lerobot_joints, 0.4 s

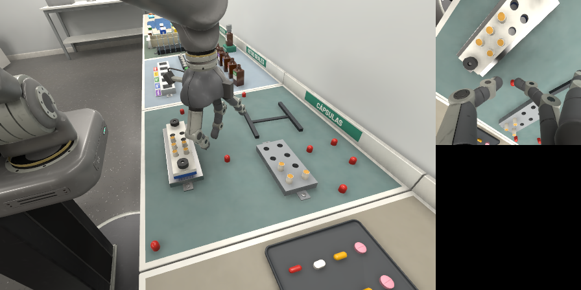R joints 85 41 94 128 -68 77 -30, 439 -63 83, -1 1 -100, 74 68 0, 21, tips 0 -23 176, 30 121 160, 0 21 179, -30 123 159. Torso joints 665. Base. Camera 361 -472 407, 18 74 -65, 96 -28 -6
{"j1.pos": 84.8, "j2.pos": 41.4, "j3.pos": 93.6, "j4.pos": 127.7, "j5.pos": -67.6, "j6.pos": 76.5, "j7.pos": -30.0, "grip.pos": 14, "thumb_x.pos": 0.0, "thumb_y.pos": -23.3, "thumb_z.pos": 175.9, "index_x.pos": 30.3, "index_y.pos": 121.3, "index_z.pos": 160.1, "middle_x.pos": 0.0, "middle_y.pos": 21.3, "middle_z.pos": 178.6, "ring_x.pos": -30.3, "ring_y.pos": 122.7, "ring_z.pos": 158.5, "t1.pos": 664.9, "forward.pos": 0.0, "left.pos": 0.0, "turn_left.pos": 0.0}

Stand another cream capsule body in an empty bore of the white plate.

{"j1.pos": 76.1, "j2.pos": 45.0, "j3.pos": 81.9, "j4.pos": 113.0, "j5.pos": -71.8, "j6.pos": 80.9, "j7.pos": -40.3, "grip.pos": 14, "thumb_x.pos": 0.0, "thumb_y.pos": -22.9, "thumb_z.pos": 175.8, "index_x.pos": 30.3, "index_y.pos": 124.1, "index_z.pos": 157.8, "middle_x.pos": 0.0, "middle_y.pos": 20.6, "middle_z.pos": 178.6, "ring_x.pos": -30.3, "ring_y.pos": 123.9, "ring_z.pos": 157.3, "t1.pos": 665.1, "forward.pos": 0.0, "left.pos": 0.0, "turn_left.pos": 0.0}
